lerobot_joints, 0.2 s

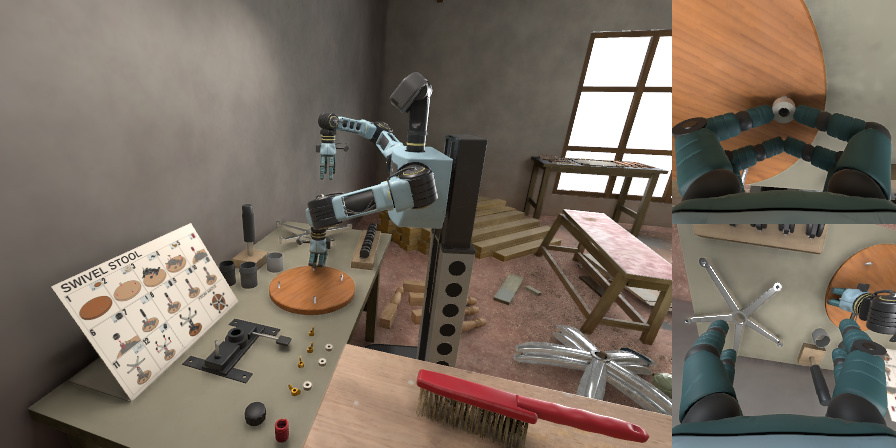R joints 147 70 -124 119 -65 99 136, 376 -290 389, 0 0 -100, 0 100 0, 112, tips 19 -66 131, 19 66 131, -19 66 131, -19 -66 131. L joints 73 0 -107 79 -105 70 -10, 388 -71 40, 0 0 -100, -7 -100 0, 15, tips 19 15 109, 19 -16 109, -19 -6 108, -19 6 108. Torso joints 652. Base. Camera 227 1143 670, 7 -94 -34, -100 -8 2
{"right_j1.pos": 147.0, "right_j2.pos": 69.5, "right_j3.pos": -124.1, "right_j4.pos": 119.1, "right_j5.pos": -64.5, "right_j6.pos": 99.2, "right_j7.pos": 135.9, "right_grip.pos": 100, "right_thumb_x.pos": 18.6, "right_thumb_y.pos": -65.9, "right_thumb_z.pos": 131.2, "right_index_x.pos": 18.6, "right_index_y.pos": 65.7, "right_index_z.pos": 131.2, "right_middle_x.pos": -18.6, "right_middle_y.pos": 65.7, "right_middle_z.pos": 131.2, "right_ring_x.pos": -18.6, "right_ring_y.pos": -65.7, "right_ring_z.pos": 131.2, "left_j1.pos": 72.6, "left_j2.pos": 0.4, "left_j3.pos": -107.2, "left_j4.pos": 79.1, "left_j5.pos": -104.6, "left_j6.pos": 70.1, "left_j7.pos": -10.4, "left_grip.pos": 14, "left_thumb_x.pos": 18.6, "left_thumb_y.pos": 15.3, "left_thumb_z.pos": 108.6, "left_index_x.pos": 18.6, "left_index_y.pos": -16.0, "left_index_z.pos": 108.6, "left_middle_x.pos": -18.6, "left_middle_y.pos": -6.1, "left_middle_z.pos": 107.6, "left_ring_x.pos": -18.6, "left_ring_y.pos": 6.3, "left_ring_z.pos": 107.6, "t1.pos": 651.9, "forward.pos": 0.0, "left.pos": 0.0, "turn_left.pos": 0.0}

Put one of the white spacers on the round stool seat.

{"right_j1.pos": 147.0, "right_j2.pos": 69.5, "right_j3.pos": -124.1, "right_j4.pos": 119.1, "right_j5.pos": -64.5, "right_j6.pos": 99.2, "right_j7.pos": 135.9, "right_grip.pos": 100, "right_thumb_x.pos": 18.6, "right_thumb_y.pos": -65.8, "right_thumb_z.pos": 131.2, "right_index_x.pos": 18.6, "right_index_y.pos": 65.7, "right_index_z.pos": 131.2, "right_middle_x.pos": -18.6, "right_middle_y.pos": 65.7, "right_middle_z.pos": 131.2, "right_ring_x.pos": -18.6, "right_ring_y.pos": -65.7, "right_ring_z.pos": 131.2, "left_j1.pos": 70.9, "left_j2.pos": -0.4, "left_j3.pos": -108.3, "left_j4.pos": 76.8, "left_j5.pos": -105.6, "left_j6.pos": 68.5, "left_j7.pos": -11.0, "left_grip.pos": 0, "left_thumb_x.pos": 18.6, "left_thumb_y.pos": 13.3, "left_thumb_z.pos": 107.2, "left_index_x.pos": 18.6, "left_index_y.pos": -11.4, "left_index_z.pos": 106.2, "left_middle_x.pos": -18.6, "left_middle_y.pos": -3.4, "left_middle_z.pos": 105.9, "left_ring_x.pos": -18.6, "left_ring_y.pos": 3.4, "left_ring_z.pos": 105.9, "t1.pos": 651.8, "forward.pos": 0.0, "left.pos": 0.0, "turn_left.pos": 0.0}
